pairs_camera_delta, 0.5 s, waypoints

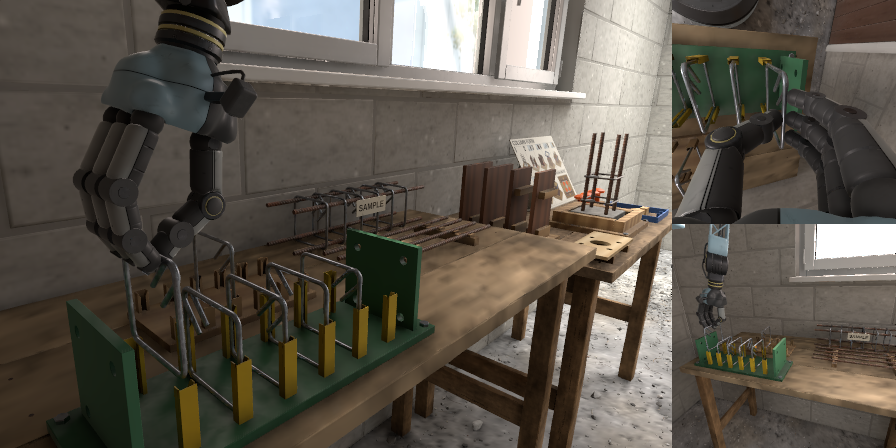R -175 16 429, -22 97 3, -66 -13 -74, 1, tips 0 -13 176, 30 11 178, 0 11 178, -30 12 178. Camera 318, 2 -97 -25

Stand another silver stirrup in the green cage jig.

position x=+0 y=+52 z=+14 rotation rx=+0.1 ry=+0.0 rz=+0.0 grip=-1 thumb thumb_x=+0 thumb_y=+10 thumb_z=-4 index index_x=+0 index_y=-5 index_z=-2 middle middle_x=+0 middle_y=-5 middle_z=-2 ring ring_x=+0 ring_y=-5 ring_z=-2
